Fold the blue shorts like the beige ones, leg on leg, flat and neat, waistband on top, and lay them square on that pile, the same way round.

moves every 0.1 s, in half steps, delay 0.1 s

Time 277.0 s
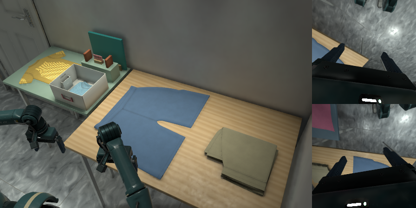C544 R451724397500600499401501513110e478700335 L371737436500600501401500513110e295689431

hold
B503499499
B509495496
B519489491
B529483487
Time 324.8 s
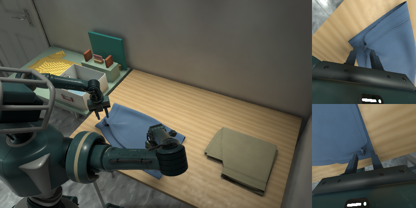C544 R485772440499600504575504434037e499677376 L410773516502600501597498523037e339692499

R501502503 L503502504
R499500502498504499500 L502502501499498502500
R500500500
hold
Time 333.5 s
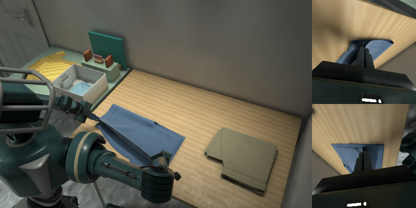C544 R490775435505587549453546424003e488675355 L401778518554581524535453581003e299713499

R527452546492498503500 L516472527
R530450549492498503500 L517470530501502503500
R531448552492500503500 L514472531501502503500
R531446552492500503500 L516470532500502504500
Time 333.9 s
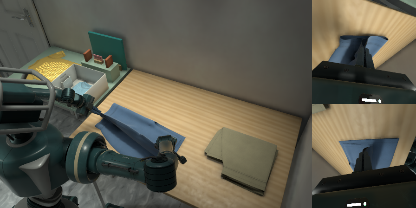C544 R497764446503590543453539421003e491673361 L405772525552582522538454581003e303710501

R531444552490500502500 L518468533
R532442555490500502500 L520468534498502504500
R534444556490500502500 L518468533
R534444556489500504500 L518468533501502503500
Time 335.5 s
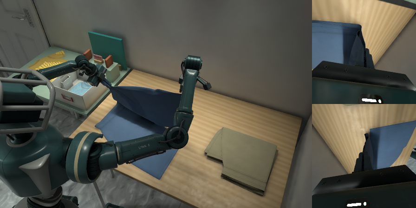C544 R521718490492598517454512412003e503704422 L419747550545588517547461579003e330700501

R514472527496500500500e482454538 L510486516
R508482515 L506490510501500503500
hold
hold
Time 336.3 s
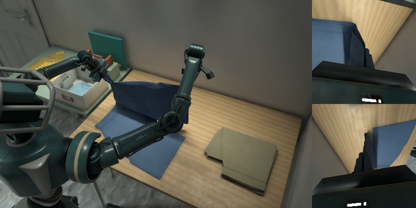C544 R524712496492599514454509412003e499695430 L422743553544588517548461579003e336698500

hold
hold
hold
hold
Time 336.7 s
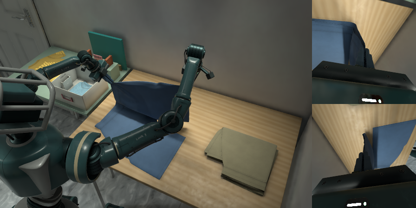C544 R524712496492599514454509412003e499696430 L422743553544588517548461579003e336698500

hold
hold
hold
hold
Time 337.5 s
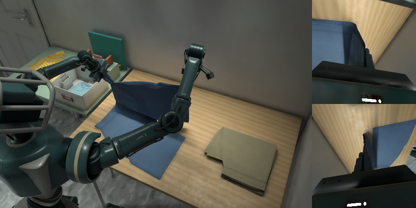C544 R524712496492599514454509412003e499696430 L422743553544588517548461579003e336698500

R496508489 L495506496
R491516478503500499500e519512456 L490510489
R488522470505500498500 L488514483501500498500
R485524466505500498500 L488514483
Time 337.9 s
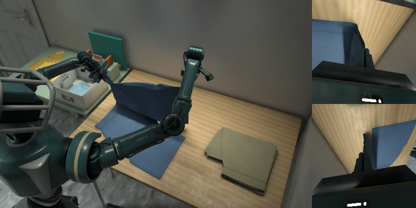C544 R523714494493599515454510412003e501697426 L421745552544588517548461579003e334698501

R483528466504500500500 L486518482
R482530463504502500500 L487518481501498498500
R478532457505502498500 L486518478
R477532456507500499500 L484520477503500499500
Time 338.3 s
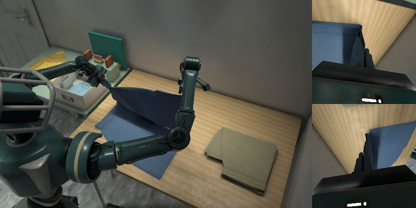C544 R520719488494598518454514412003e505702413 L419748549545588518547460579003e327700502

R478534457507500499500 L484520477503500499500
R479538459507502499500 L484522477e471500502
R479540459507502499500 L486522478501500498500e475498501
R479542459507500499500 L486524478e473504501
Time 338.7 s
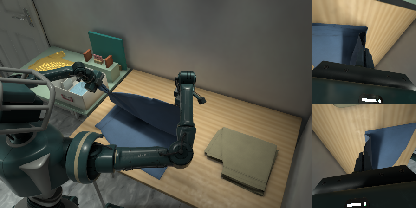C544 R515728478496597524453520414003e507703396 L416752543546587520546458578003e321701502

R479542459508500497500 L486524478503498499500
R479542459508500497500 L486524478503498499500
R479544459508502497500 L487524476501498498500
R479546459507502499500 L487526476501498498500
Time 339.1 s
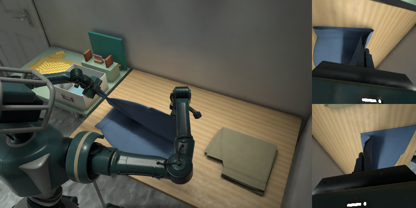C544 R510737470498595530454525415003e505699380 L413758539547586521545456578003e315702502

R478546458508500497500 L485526475504500497500
R478544458508500497500 L485524475
R478544458508502497500 L485524475501498498500
R478546458508502497500 L486526478501498498500
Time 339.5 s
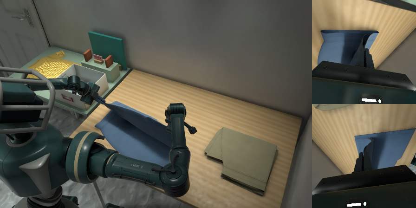C544 R506747461500594535453531417003e500693367 L410763533549584523544454577003e310704502

R478546458508500497500 L486526478
R479544459508500497500 L489524477504500497500
R480544462508502497500 L489524477
R481544465507502499500 L488526479501498498500
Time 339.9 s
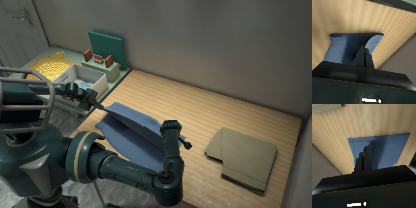C544 R501757452503591541453537420003e494688358 L407768528550583524542452577003e307706501

R480542466507500499500 L488524479501498498500
R480542466508500497500 L490522480504498497500
R482540467508502497500 L490522480
R482538467507502499500 L489522481501500498500
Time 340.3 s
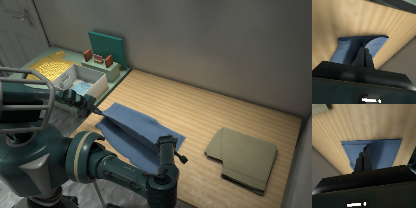C544 R497767445504589546454543422003e490685353 L405774524551582526541450577003e304710501

R484536468505500498500 L489522481501500498500
R485536471505500498500 L491520482
R486534473505502498500 L492518483503500499500e490526493
R486530473505502498500e482526472 L492518485503498499500e489532490
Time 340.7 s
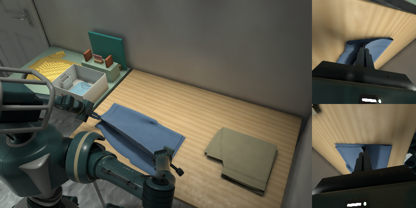C544 R493775439506586550454547425003e488684350 L403778520552581527540449576003e301713500

R485528475505500498500 L491516487e485530491
R488526479505500498500 L493514486502500496500e487530490
R490524480505500498500 L494514489e489526490
R491520482 L495512491e493522492
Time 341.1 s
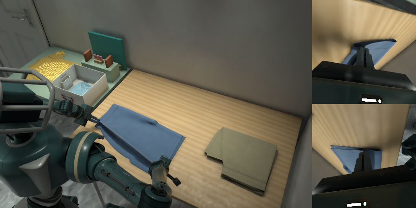C544 R490781434507584554454551427003e485689345 L401782516553580528539448576003e298720498

R496512489
R499504497501502498500 L498502499502498501500
L500500500
R501500498500500500500
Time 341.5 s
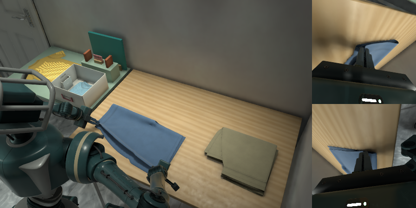C544 R488784432508583556454553428003e483692342 L401784515553580529538447576003e297723497

hold
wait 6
R500500500
hold
hold
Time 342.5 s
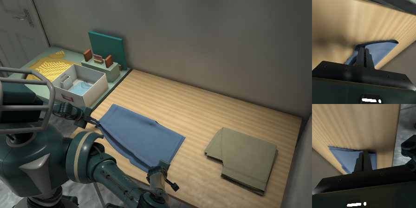C544 R488784431508583556454552428003e483692342 L401783515553580529538447576003e297723497

R501498498500500500510 L498500499500500500510
R500498496500500500506 L497498496500500500506
R497496492500500500510 L496498494500500500505e492512494
R495496491 L494496493e489518490
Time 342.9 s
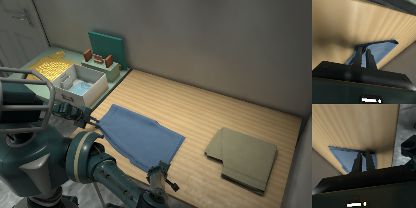C544 R488784431508583556454552428008e483691342 L400783515553580529538447576009e297723497

R495496491500500500515 L493498492500500500509e489518490
R495498491 L495496491e490514493
R495496491500500500507 L495496491500500500507e492512494
R494496493 L494496493
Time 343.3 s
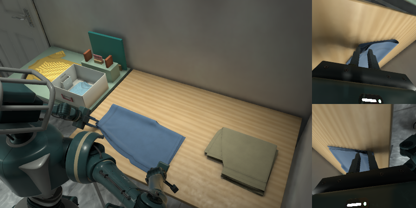C544 R488783429508583555454552428027e481690341 L399783513553580529538447576027e295726495

R495496491500500500503 L494494493500502500503
R499488488496496500500 L492488494502506505500
R501480487491490500504 L490480493502510510504
R501476489487488499500 L489474495503512512500
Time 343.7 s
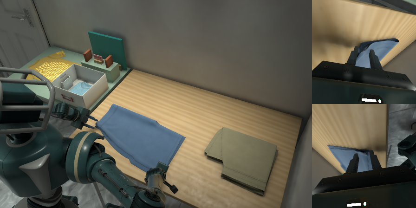C544 R487781426507584554456551426037e480686341 L397780512552581528542447574037e294726494

R501476489489488499503 L487474494502514514503
R501474487489488499500 L487474494500514513500
R503474488489488499500 L489474495501514512500
R504472495486484498500e507412583 L495470497504518515500
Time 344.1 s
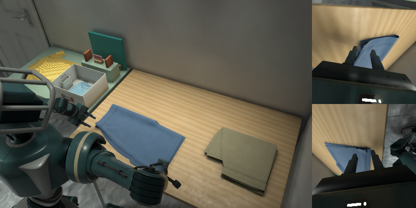C544 R488775424503588547463544418040e482670350 L395775510546585524554451569040e294720496

R509470504483478494503e504422586 L498466499506522520503
R512470508481474493500e495450553 L503466499505524522500
R512468508481474493500 L503468499503524521500
R510466507480474495500 L503464499504524520500
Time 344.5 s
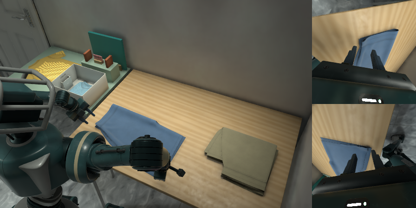C544 R490769425500594535479534408043e482655365 L395768510537591521571458557043e298712499

R510468507482476496500 L500466500504524520500
R507480503490486498500 L500480500503516512500
R502494501496496498503 L500494500500506504503
R500500500500500500500
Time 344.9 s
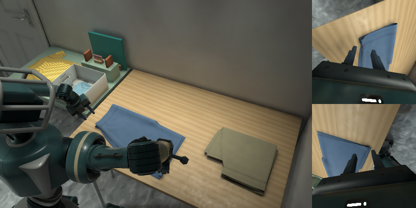C544 R491763426498597525493525403043e480655363 L395762510529594518582466545043e303706501

hold
hold
L501500498500500500503
L500500500500500500503
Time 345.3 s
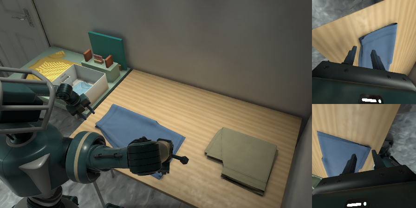C544 R491763426498597525493525403046e481655363 L395762510529594518582466546043e303706501

hold
hold
B500499499
B502494495
R500500500 B504488490
